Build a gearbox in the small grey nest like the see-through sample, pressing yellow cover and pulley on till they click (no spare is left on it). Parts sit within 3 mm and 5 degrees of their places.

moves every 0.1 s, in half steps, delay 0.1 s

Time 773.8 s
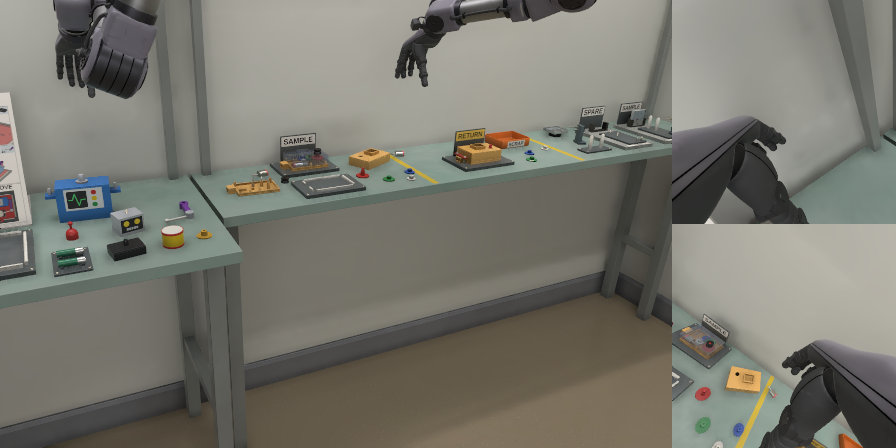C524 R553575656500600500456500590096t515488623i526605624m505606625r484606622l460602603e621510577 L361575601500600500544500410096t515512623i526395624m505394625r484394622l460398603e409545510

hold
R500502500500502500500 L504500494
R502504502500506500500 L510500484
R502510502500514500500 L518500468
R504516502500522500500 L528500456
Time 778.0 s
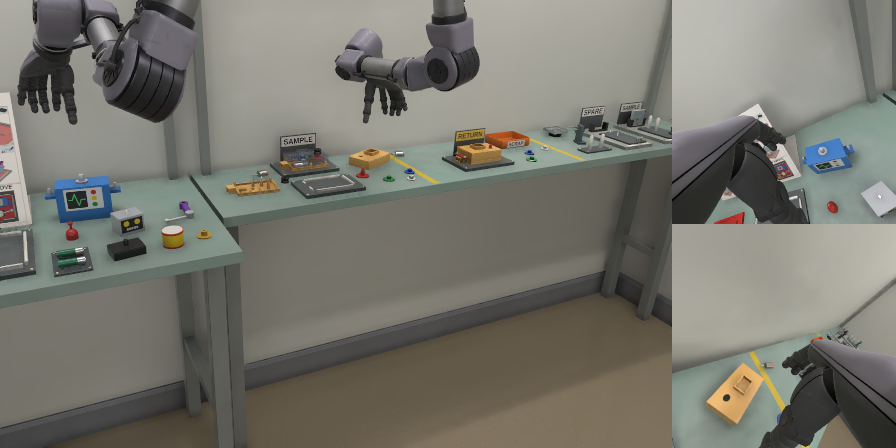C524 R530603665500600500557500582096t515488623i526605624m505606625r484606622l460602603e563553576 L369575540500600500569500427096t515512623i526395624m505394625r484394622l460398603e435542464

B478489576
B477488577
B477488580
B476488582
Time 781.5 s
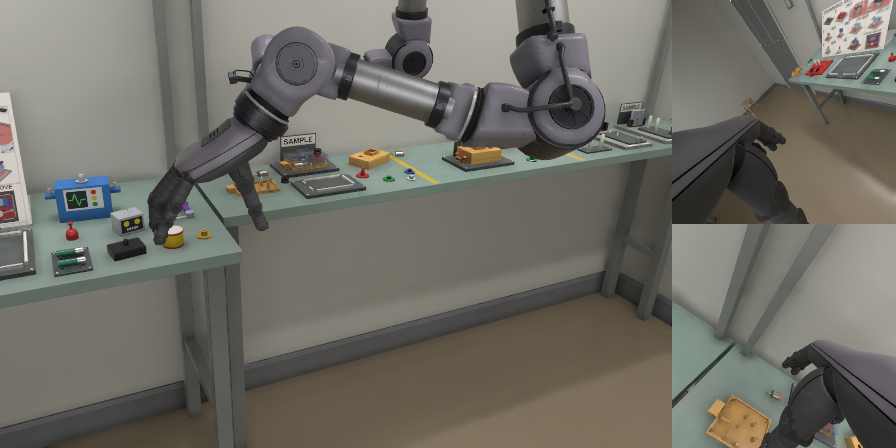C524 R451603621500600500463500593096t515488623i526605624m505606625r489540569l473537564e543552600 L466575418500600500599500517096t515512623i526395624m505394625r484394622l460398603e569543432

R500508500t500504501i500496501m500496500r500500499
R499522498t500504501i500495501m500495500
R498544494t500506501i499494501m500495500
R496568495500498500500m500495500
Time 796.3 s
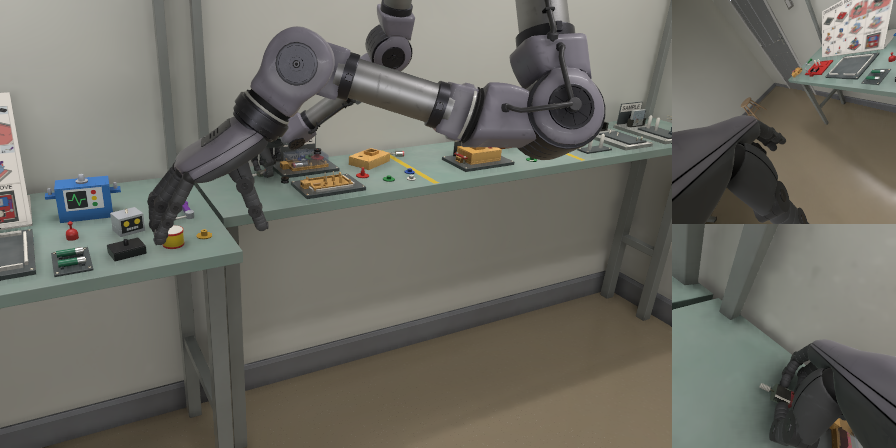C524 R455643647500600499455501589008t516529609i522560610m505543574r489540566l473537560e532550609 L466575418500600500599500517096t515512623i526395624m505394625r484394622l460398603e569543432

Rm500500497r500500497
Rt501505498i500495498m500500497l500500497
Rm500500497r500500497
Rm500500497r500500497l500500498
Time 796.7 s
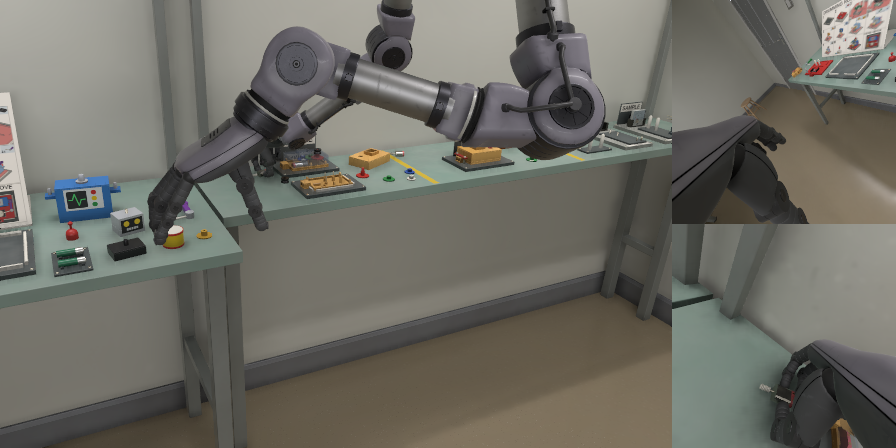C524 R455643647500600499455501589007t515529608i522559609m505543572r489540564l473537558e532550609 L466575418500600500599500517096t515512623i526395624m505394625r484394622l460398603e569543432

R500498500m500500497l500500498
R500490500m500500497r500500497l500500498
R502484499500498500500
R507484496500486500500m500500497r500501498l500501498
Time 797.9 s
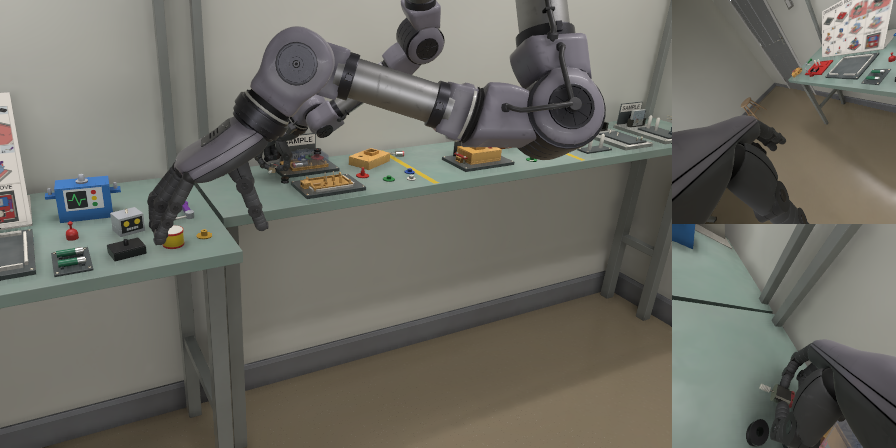C524 R463637641500600500409500542007t515529608i522559609m505544564r488542558l472539552e552545619 L466575418500600500599500517096t515512623i526395624m505394625r484394622l460398603e569543432

R526492482500438500500
R527494484499438498500
R527494484499436498500
R526492482498436499500
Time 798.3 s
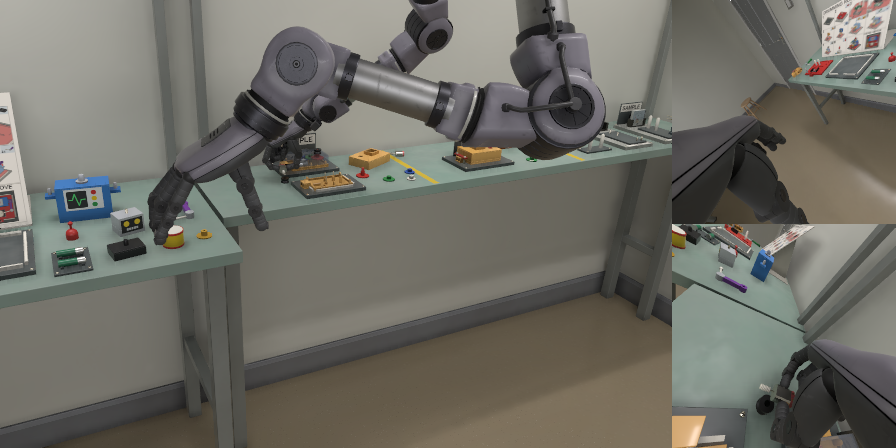C524 R469636638500600501400500496007t515529608i522559609m505544564r488542558l472539552e557540627 L466575418500600500599500517096t515512623i526395624m505394625r484394622l460398603e569543432

R526492480498438499500
R526492480498436499500
R526492480498436499500
R526492480498436499500
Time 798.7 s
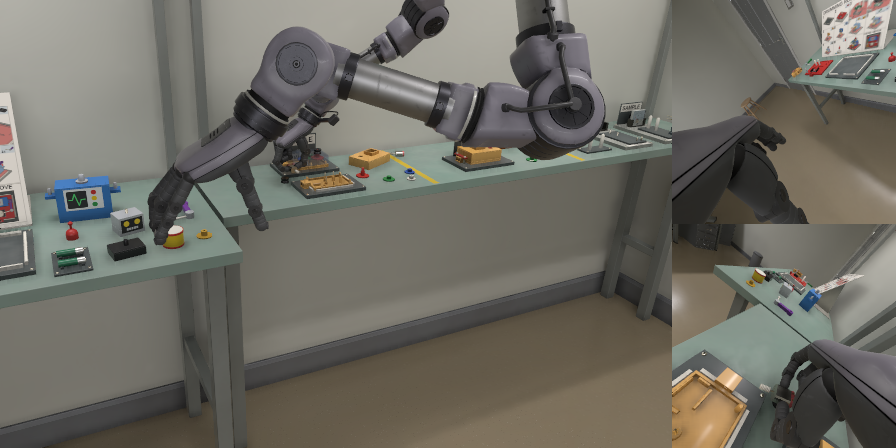C524 R475635633500600500413500450007t515529608i522559609m505544564r488542558l472539552e555533638 L466575418500600500599500517096t515512623i526395624m505394625r484394622l460398603e569543432

R526492480499436498500
R526492482499436498500
R526494482498436499500
R526494482499436498500
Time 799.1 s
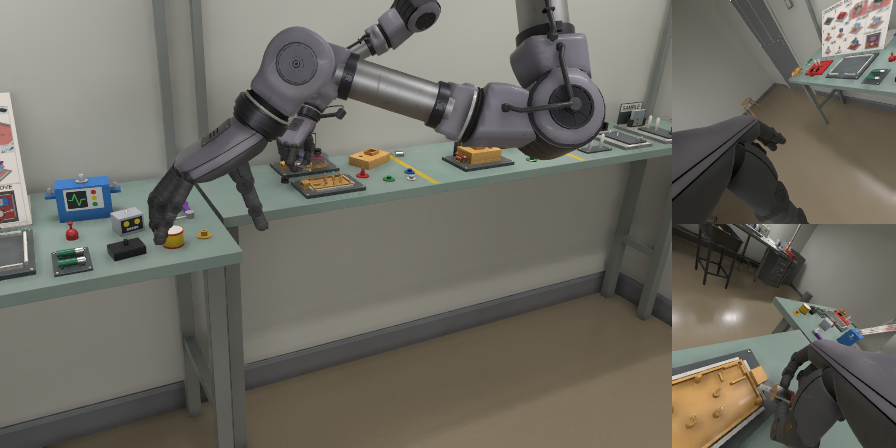C524 R480633629499600501446500416007t515529608i522559609m505544564r488542558l472539552e550530642 L466575418500600500599500517096t515512623i526395624m505394625r484394622l460398603e569543432

R526492482499436498500
R526494482499438498500
R527494484499440498500
R521496486499450498500
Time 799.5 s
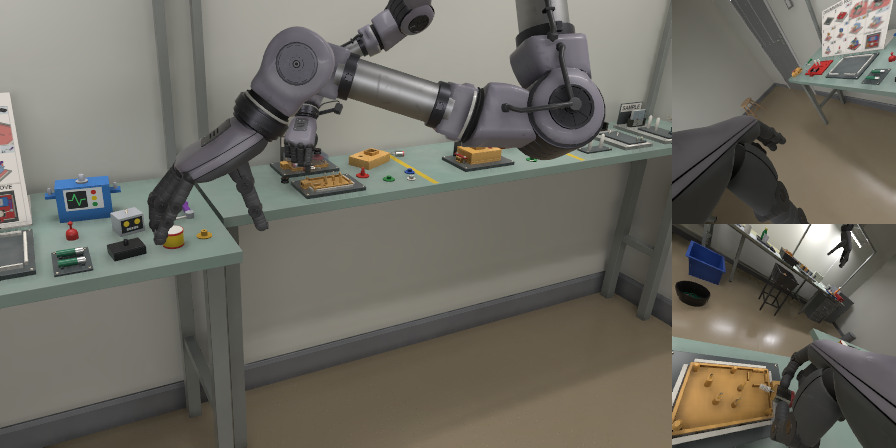C524 R486631625499600500492500400007t515529608i522559609m505544564r488542558l472539552e547532640 L466575418500600500599500517096t515512623i526395624m505394625r484394622l460398603e569543432

R516498489501458498500
R512502492501470498500
R507504494499480498500
R504508499
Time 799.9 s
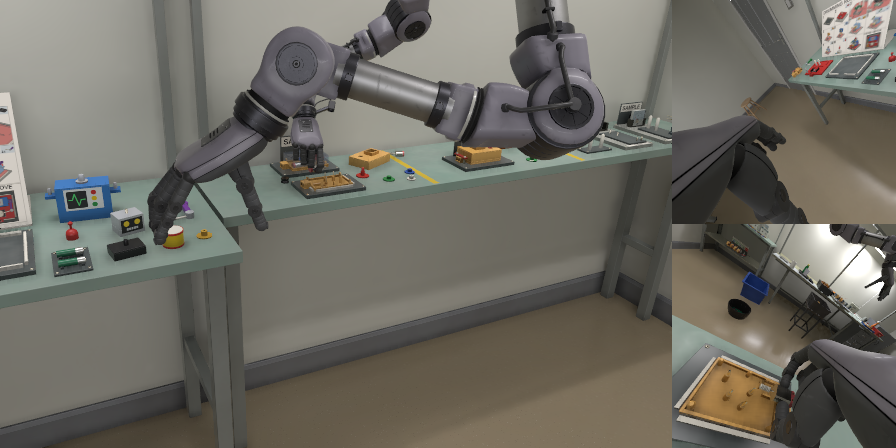C524 R490631622500600500523500403007t515529608i522559609m505544564r488542558l472539552e545536636 L466575418500600500599500517096t515512623i526395624m505394625r484394622l460398603e569543432

R501512498500498500500
R502510499
hold
R500502500
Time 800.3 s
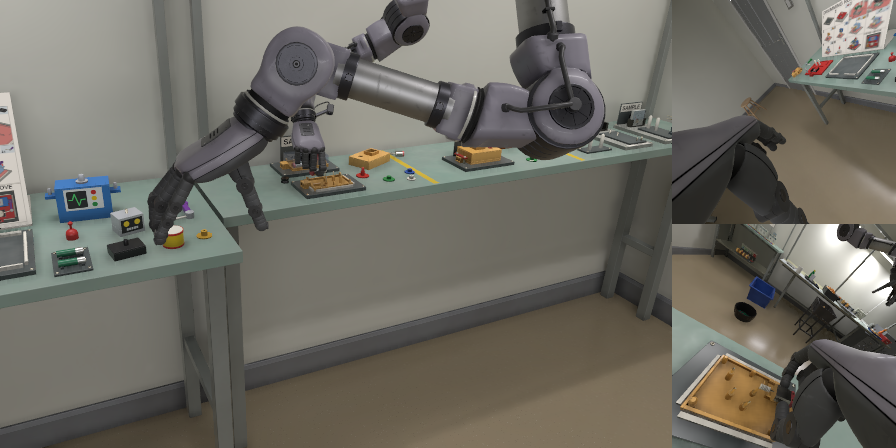C524 R490633622500600499528499404007t515529608i522559609m505544564r488542558l472539552e544537634 L466575418500600500599500517096t515512623i526395624m505394625r484394622l460398603e569543432

hold
hold
hold
hold
R510502491503500497500
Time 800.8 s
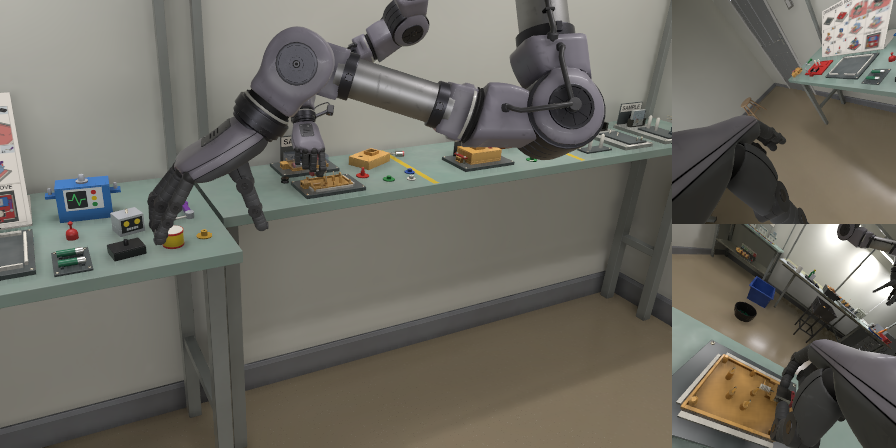C524 R490633622500600500527500404007t515529608i522559609m505544564r488542558l472539552e544538634 L466575418500600500599500517096t515512623i526395624m505394625r484394622l460398603e569543432

R517506480505502496500
R515510479
R509514487
R503514495
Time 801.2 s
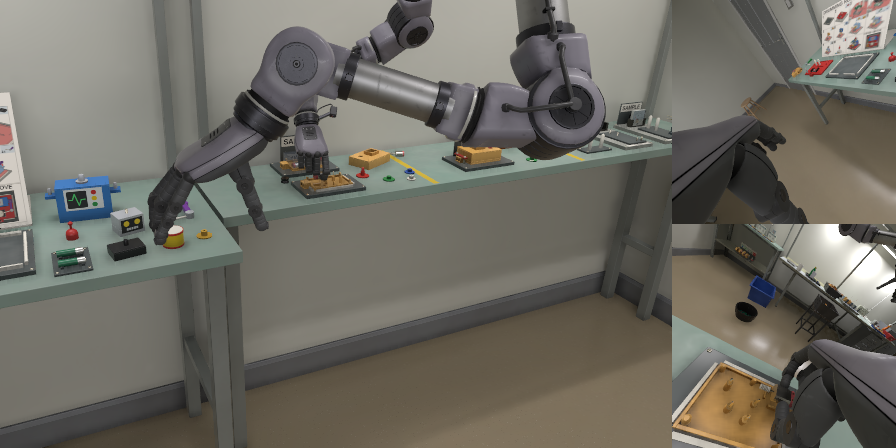C524 R493635619502600502527501404007t515529608i522559609m505544564r488542558l472539552e546539632 L466575418500600500599500517096t515512623i526395624m505394625r484394622l460398603e569543432

R499514498
R498512501
R498510501
R502508499
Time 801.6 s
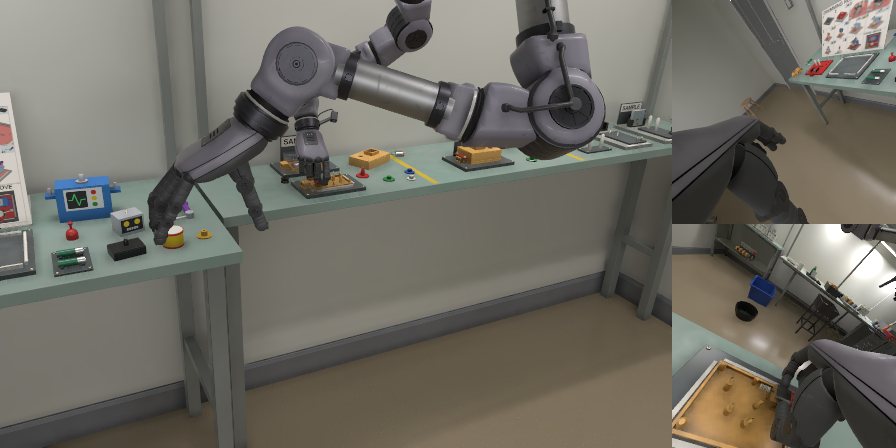C524 R493638618502600502527501404007t515529608i522559609m505544564r488542558l472539552e545540629 L466575418500600500599500517096t515512623i526395624m505394625r484394622l460398603e569543432

R502504499
hold
hold
hold
Rt501502500i500498499
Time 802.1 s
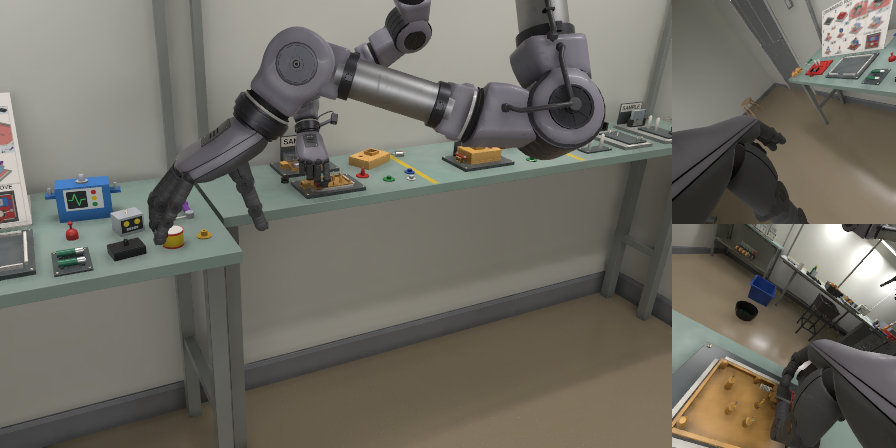C524 R493639618502600502527501404007t515529608i522559609m505544564r488542558l472539552e545541629 L466575418500600500599500517096t515512623i526395624m505394625r484394622l460398603e569543432

Rt500499500i500499500
R500498500i500501500
hold
R500498500t500499500i500501500
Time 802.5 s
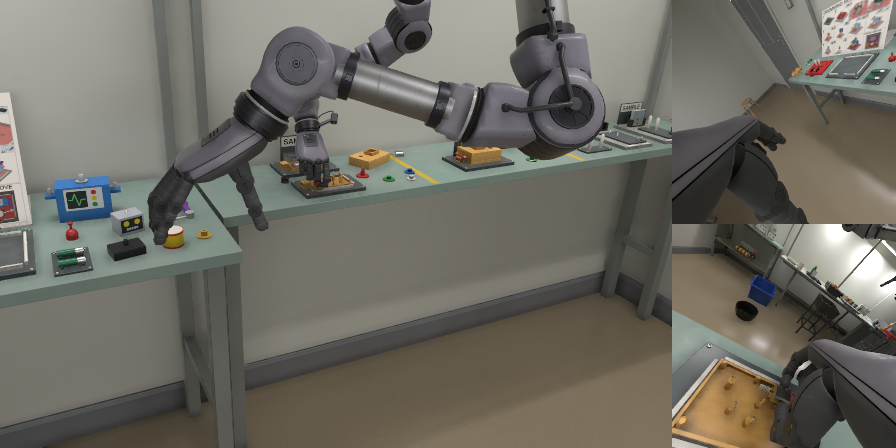C524 R493638618502600502527501404009t515528608i522560610m505544564r488542558l472539552e545541629 L466575418500600500599500517096t515512623i526395624m505394625r484394622l460398603e569543432

R500496500i500501500
R498490501t500497500i500503500
R498484501t500503500i500498500m500499510r500498508l500498507
Rt500506500i499495500
